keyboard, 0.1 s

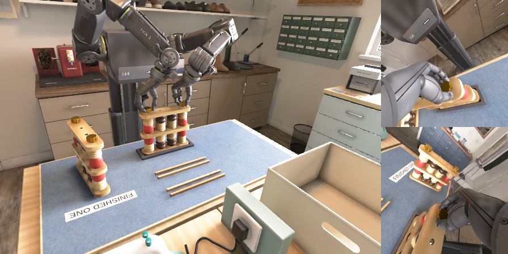R -144 316 768, 7 100 2, -94 7 -34, 20, tips 13 22 104, 20 53 105, 6 55 106, -9 36 47, -18 35 43. L -14 317 847, 5 100 -5, 76 -7 -64, 20, tips 12 -23 104, 20 -55 105, 5 -56 105, -8 -36 47, -18 -35 42. Base. Camera 526, 2 45 89, 100 -5 0

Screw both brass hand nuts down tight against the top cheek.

R> x15 L> x14
